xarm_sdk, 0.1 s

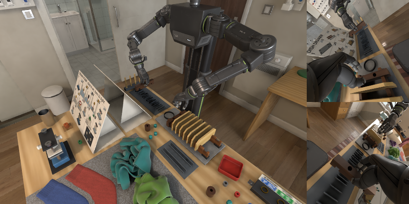R 402 -44 116, 0 -17 -98, 1 98 -17, 15, tips 13 26 104, 20 54 105, 5 54 105, -8 33 49, -18 33 44. L 401 305 137, 1 3 -100, -32 95 3, 25, tips 13 -21 105, 20 -57 106, 6 -58 105, -9 -34 55, -18 -32 50. Base. Camera 921 740 734, -46 -61 -65, -79 62 -2
right.set_servo_cartesian([402.2, -43.9, 116.5, -170.0, 0.1, 179.5])
right.set_gripper_position(162)
right.move_thumb(12.9, 25.9, 103.8)
right.move_index(19.8, 54.0, 105.1)
right.move_middle(5.0, 53.7, 105.3)
right.move_ring(-8.1, 33.1, 49.1)
right.move_little(-17.9, 33.2, 44.0)
left.set_servo_cartesian([401.0, 305.3, 136.9, 178.4, 0.9, -161.4])
left.set_gripper_position(260)
left.move_thumb(12.8, -20.6, 104.7)
left.move_index(19.6, -57.4, 105.8)
left.move_middle(5.5, -58.2, 105.2)
left.move_ring(-8.7, -33.7, 54.9)
left.move_little(-18.1, -32.4, 49.7)
base.move(0.0, 0.0, 0.0)

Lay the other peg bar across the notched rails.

right.set_servo_cartesian([401.9, -29.0, 128.3, -170.2, 0.0, 179.6])
right.set_gripper_position(6)
right.move_thumb(14.6, 41.3, 98.4)
right.move_index(18.9, 46.8, 103.0)
right.move_middle(4.6, 44.9, 101.9)
right.move_ring(-8.1, 34.1, 48.3)
right.move_little(-17.8, 34.2, 43.1)
left.set_servo_cartesian([404.0, 309.3, 141.6, 180.2, 0.1, -153.3])
left.set_gripper_position(261)
left.move_thumb(12.1, -21.0, 104.7)
left.move_index(19.5, -57.4, 105.8)
left.move_middle(5.6, -58.2, 105.2)
left.move_ring(-8.8, -33.7, 54.4)
left.move_little(-17.8, -32.4, 49.8)
